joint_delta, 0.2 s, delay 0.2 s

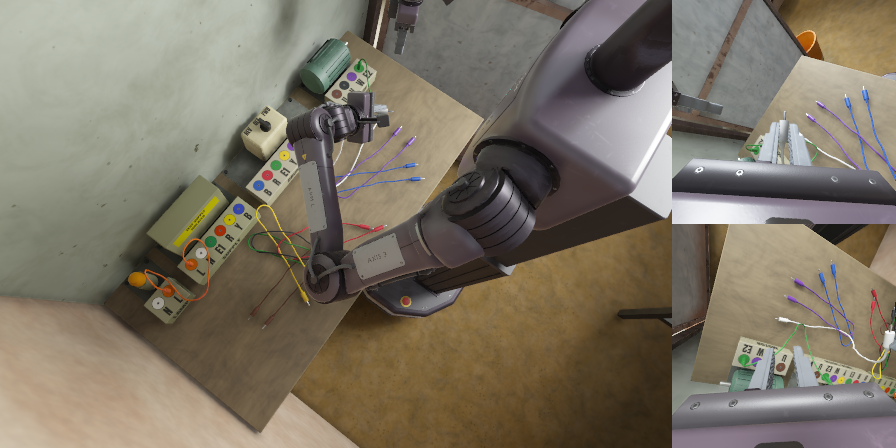R joints 94 54 -108 106 -71 13 115, 425 -204 1091, -14 21 -97, -43 87 25, 24. L joints 28 38 -44 109 -71 1 157, 354 -15 1084, -18 -77 -61, -48 61 -63, 12. Torso joints 928. Base. Camera 172 487 1939, 11 -23 -97, -80 -59 5

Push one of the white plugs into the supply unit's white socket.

R498499499498501499499500 L400610663618572667380488 T501 B500500500
